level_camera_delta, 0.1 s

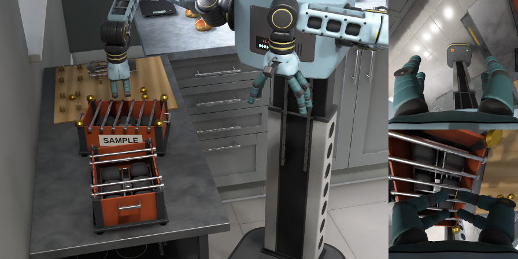R -257 822 1578, -3 99 10, -18 -10 98, 12, tips 19 -14 109, 19 14 109, -19 14 109, -19 -14 109. L 181 664 1225, 0 100 0, -87 0 49, 112, tips 19 66 131, 19 -66 131, -19 -66 131, -19 66 131. Base. Camera 960, -2 51 86, 100 4 0

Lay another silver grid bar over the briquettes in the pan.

R489506570503500501501t500500499i500500500m500500500r500500500 L500500500500500500500 B500500500
